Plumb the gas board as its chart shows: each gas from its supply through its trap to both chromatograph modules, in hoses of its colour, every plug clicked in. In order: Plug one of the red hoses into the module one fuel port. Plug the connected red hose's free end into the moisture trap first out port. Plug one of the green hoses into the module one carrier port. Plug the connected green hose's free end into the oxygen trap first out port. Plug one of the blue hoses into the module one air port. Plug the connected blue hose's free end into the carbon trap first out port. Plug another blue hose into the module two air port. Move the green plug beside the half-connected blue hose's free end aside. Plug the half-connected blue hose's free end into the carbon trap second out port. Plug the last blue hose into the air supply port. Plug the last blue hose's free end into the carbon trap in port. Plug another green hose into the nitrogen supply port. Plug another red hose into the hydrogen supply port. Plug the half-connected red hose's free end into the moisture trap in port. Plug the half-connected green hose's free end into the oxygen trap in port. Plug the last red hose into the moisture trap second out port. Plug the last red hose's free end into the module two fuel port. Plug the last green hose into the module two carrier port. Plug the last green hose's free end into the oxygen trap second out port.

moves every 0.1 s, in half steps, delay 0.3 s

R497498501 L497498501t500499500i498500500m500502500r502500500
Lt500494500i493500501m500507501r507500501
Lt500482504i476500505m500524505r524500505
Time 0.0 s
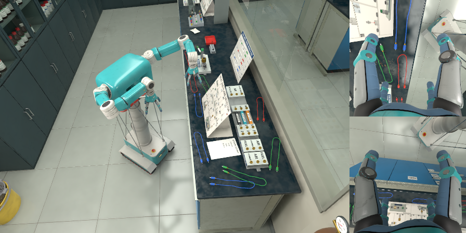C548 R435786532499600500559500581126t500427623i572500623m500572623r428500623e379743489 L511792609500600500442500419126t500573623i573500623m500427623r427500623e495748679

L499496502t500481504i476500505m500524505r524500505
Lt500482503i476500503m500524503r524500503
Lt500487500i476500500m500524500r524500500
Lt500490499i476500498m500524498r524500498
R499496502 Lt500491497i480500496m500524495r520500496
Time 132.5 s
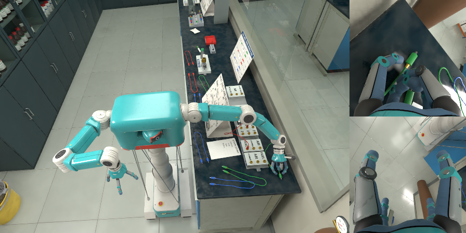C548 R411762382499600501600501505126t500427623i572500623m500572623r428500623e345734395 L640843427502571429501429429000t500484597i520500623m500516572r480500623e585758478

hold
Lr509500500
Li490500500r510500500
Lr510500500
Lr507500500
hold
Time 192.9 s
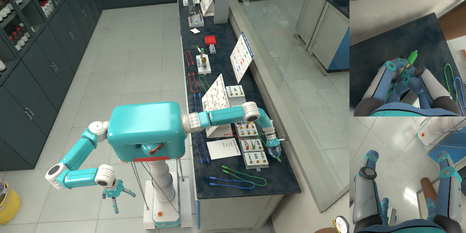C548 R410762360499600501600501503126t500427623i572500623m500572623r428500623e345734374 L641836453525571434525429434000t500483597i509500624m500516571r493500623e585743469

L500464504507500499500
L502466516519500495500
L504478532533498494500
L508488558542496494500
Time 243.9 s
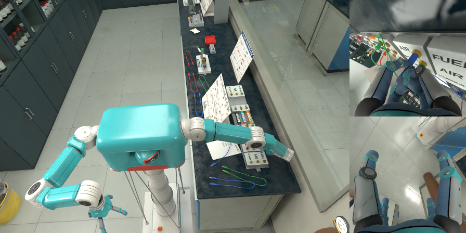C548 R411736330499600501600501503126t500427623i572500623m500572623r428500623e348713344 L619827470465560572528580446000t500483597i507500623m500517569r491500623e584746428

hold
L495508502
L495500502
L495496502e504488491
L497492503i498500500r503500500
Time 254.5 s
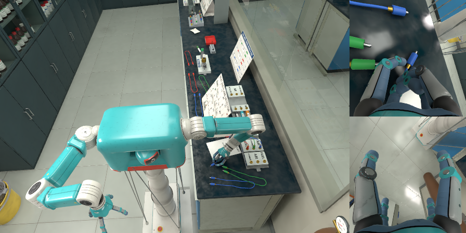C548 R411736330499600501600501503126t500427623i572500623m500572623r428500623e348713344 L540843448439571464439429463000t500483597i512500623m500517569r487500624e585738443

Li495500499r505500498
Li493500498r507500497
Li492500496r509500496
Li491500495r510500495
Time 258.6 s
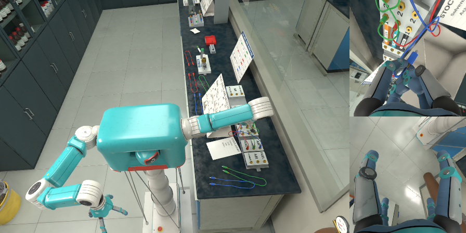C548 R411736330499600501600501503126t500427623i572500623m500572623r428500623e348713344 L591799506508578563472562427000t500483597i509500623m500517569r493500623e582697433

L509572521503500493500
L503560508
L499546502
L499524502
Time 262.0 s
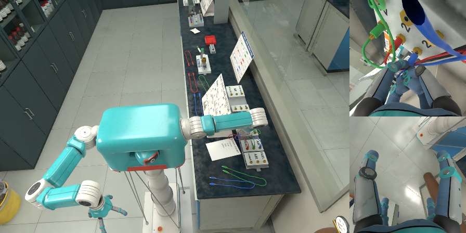C548 R411736330500600501600500503126t500427623i572500623m500572623r428500623e348714344 L595826515519566573485575436000t500483597i506500624m500517569r490500624e586727444

L499524491
hold
L499522493
hold
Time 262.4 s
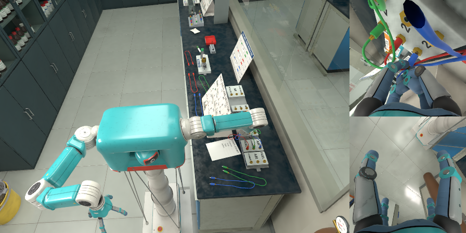C548 R411736330500600501600500503126t500427623i572500623m500572623r428500623e348714344 L595826515519566572485575436000t500483596i505500623m500516569r490500624e586727443

hold
hold
L497510497
L497502497
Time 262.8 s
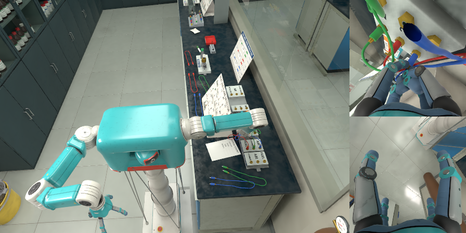C548 R411736330499600501600501503126t500427623i572500623m500572623r428500623e348713344 L595827514519566572485575435000t500483596i505500624m500517569r490500624e586727443

L497496497
L497494497i501500499r504500499
L498494499i502500498r507500498
Li504500499r509500498
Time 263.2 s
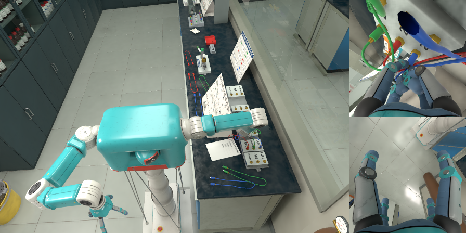C548 R411736330499600501600501503126t500427623i572500623m500572623r428500623e348714344 L595827514518568571484574434000t500483596i506500624m500516569r490500624e586726443

Li503500499r509500497
Li500500501r508500497
Li509500500r495500499
Li511500501r490500501
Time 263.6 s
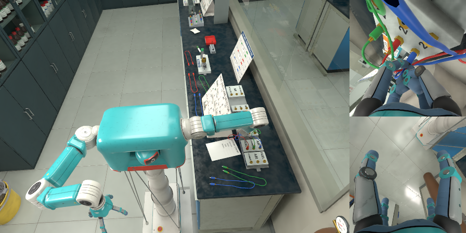C548 R411736330499600501600501503126t500427623i572500623m500572623r428500623e348713344 L594826514518568571484573434000t500483596i508500622m500516569r494500624e586725443

Lr490500500
Lr490500500
Lr490500500
Lr493500500
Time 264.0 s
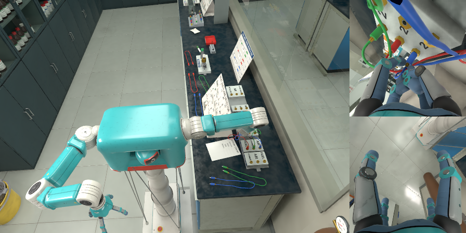C548 R411736330499600501600501503126t500427623i572500623m500572623r428500623e348713344 L595826514518568571484573434000t500483596i517500623m500517569r488500623e586725443

hold
hold
Lr499500501
hold
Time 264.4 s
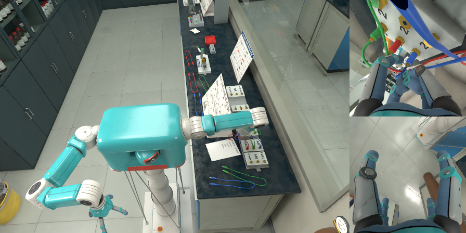C548 R411736330499600501600501503126t500427623i572500623m500572623r428500623e348713344 L595826514518568571484573434000t500483596i519500623m500517569r481500623e586725443

hold
L495482485r499500500
L491464470
L491452459502502501500
L490448452504504506500
L493450445509508515500
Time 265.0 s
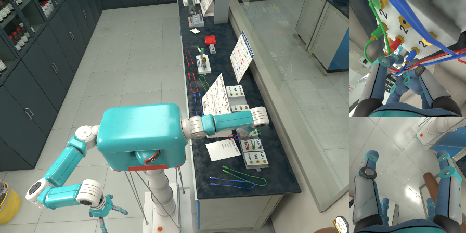C548 R411736330499600501600501503126t500427623i572500623m500572623r428500623e348713344 L594821509518568571484574434000t500483597i520500623m500517569r480500623e586721441

L494454441511510520500
L495456435510510524500
L497456429507512525500
L498456421505512524500
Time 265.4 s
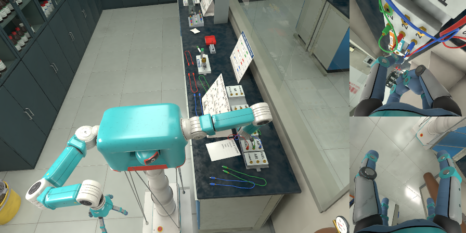C548 R411736330499600501600501503126t500427623i572500623m500572623r428500623e348713344 L592812498516565574474575439000t500483596i520500623m500517569r480500623e585709436

L498458417504510526500
L495468413501512529500
L489482413497514533500
L480502413491514537500
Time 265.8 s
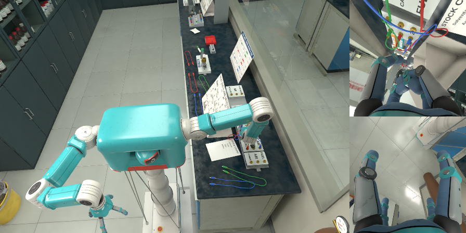C548 R411736330499600501600501503126t500427623i572500623m500572623r428500623e348713344 L591803481511564576455571446000t500483596i520500623m500517569r480500623e582697432

L469524413487514540500
L464544422483516541500
L461556432481516540500
L457566443480514537500
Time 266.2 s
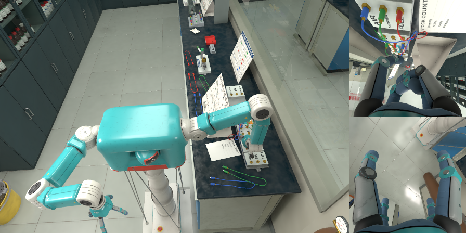C548 R411736330499600501600501503126t500427623i572500623m500572623r428500623e348713344 L586803461500570572432553449000t500483597i520500623m500517569r480500623e581694431

L456570451478514536500
L454570450474514537500
L454564450471514538500
L452552449468516539500
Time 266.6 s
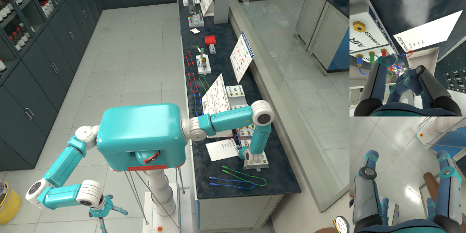C548 R411736330499600501600501503126t500427623i572500623m500572623r428500623e348713344 L577818448486578561415523452000t500483596i520500623m500517569r480500623e585706430

L452540449467516538500
L456526451465514537500
L457514452463514536500
L458500454464514535500
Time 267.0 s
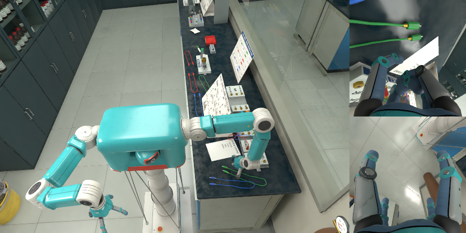C548 R411736330499600501600501503126t500427623i572500623m500572623r428500623e348713344 L564831434466583543409482463000t500483597i520500623m500517569r480500623e587716429

L458488454465512533500e500504496
L459478452465512533500
L460472451463512532500
L457478454461510531500
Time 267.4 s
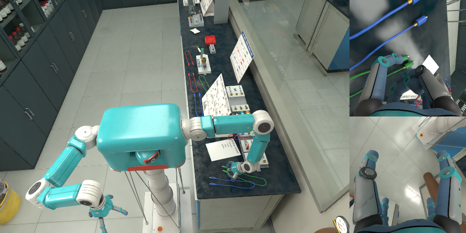C548 R411736330499600501600501503126t500427623i572500623m500572623r428500623e348714344 L556832425450582527414454478000t500483596i520500623m500517569r480500623e587718429

L456490455462510529500
L459512463474506520500
L463530474487504510500
L471538486
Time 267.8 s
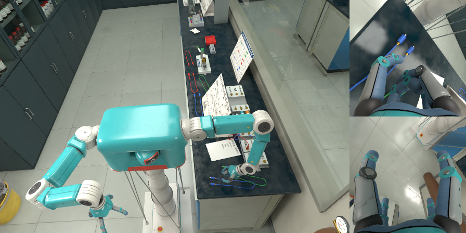C548 R411736330499600501600501503126t500427623i572500623m500572623r428500623e348714344 L546828414433573510426432502000t500483596i520500623m500517569r480500623e587720430

L483536495
L494522500
L497506501
hold
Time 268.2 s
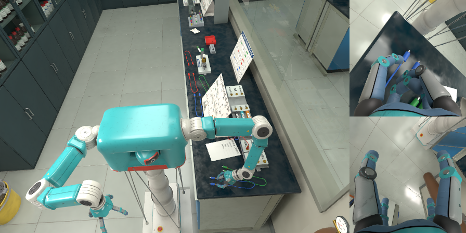C548 R411736330499600501600501503126t500427623i572500623m500572623r428500623e348714344 L540835410430571507430429507000t500483597i520500623m500517569r480500623e587730430

hold
L494504504500498500500
L489510506
L489518506
L494524504
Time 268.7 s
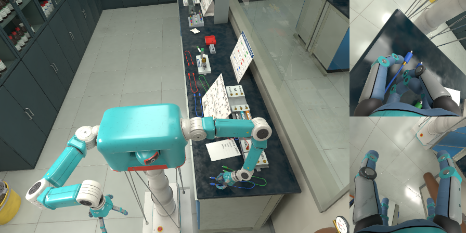C548 R411736330499600501600501503126t500427623i572500623m500572623r428500623e348714344 L539837410430571507429429507000t500483596i520500623m500517569r480500623e587732430

L497524503
L498520504
L499510502
hold
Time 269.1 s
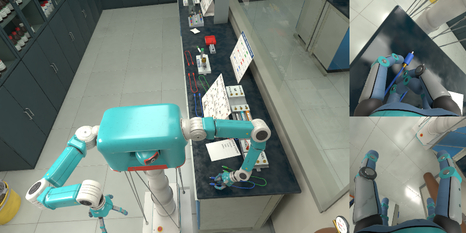C548 R411736330499600501600501503126t500427623i572500623m500572623r428500623e348714344 L537841411430571507430429506000t500483596i520500623m500517569r480500623e587737430

L499500502498498499500i502500500
Li502500501
L502500501500500500500i503500501
Lr499500501
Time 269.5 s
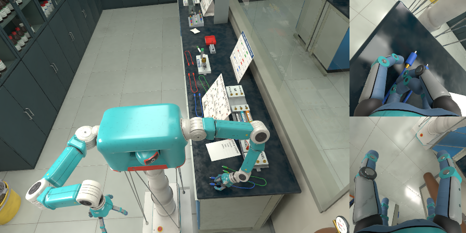C548 R411736330499600501600501503126t500427623i572500623m500572623r428500623e348714344 L537843411430571506430429506000t500483596i519500623m500517569r480500623e586738430

L500500500i503500502r498500502
hold
L500498500
L500498500
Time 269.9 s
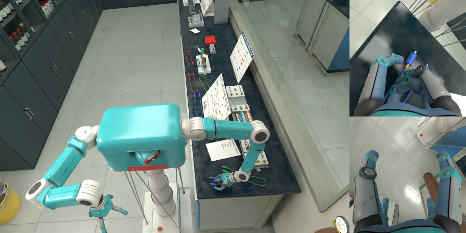C548 R411736330499600501600501503126t500427623i572500623m500572623r428500623e348714344 L537843411429570506430429506000t500483596i520500623m500517569r481500623e586738430

L500498500
Li500500499r500500499
Li499500498r500500498
Lr500500497
Li491500499r508500499
Li490500501r510500501
Li490500500r510500500
Li492500500r508500500
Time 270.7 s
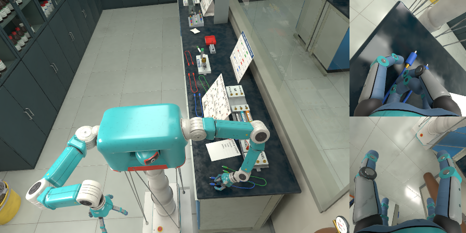C548 R411736330499600501600501503126t500427623i572500623m500572623r428500623e348714344 L537843411429571506430429506000t500483596i516500622m500517569r483500622e586738430

Li492500499r505500500
Li496500500
Li495500500r505500500
Li494500499r507500499
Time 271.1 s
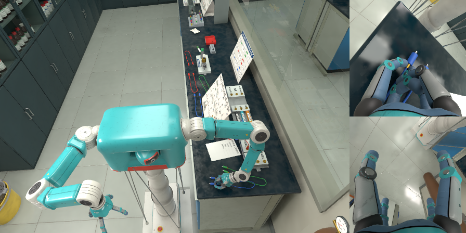C548 R411736330499600501600501503126t500427623i572500623m500572623r428500623e348714344 L537843411429571506430429506000t500483597i509500623m500517569r491500623e586738430

Li493500498r509500498
Li493500496r511500496
Li494500495r512500493
Li497500496r509500494
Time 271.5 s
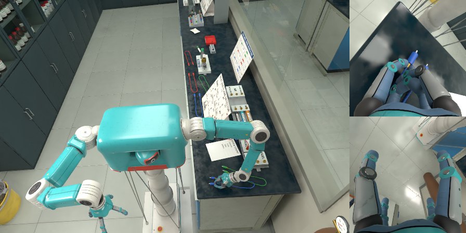C548 R411736330499600501600501503126t500427623i572500623m500572623r428500623e348714344 L538843411429571506430429506000t500483596i508500625m500517569r492500625e586737430

hold
Li502500501r494500501
Lr489500502
Li502500502r488500502
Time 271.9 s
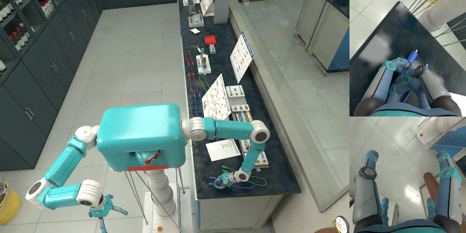C548 R411736330499600501600501503126t500427623i572500623m500572623r428500623e348714344 L537843411429571506430429506000t500483596i510500624m500517569r494500624e586738430

Li504500502r487500501
Lr490500501
Li505500502r496500502
Li506500502r505500502
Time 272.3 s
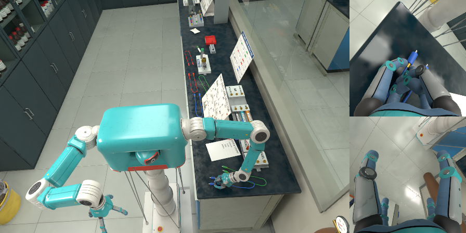C548 R411736330499600501600501503126t500427623i572500623m500572623r428500623e348714344 L537843411429571506430429506000t500483597i510500625m500517569r484500625e586738430

Li506500502r510500500
Li504500501r510500500
Li500500499r512500498
Li497500498r513500496
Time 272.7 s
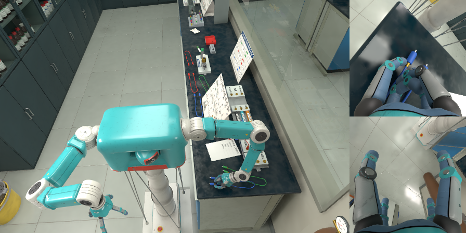C548 R411736330499600501600501503126t500427623i572500623m500572623r428500623e348714344 L537843411429571506430429506000t500483596i514500626m500517569r483500627e586737430

Li495500498r511500495
Lr503500497
Li494500499r492500501
Li493500499r490500501
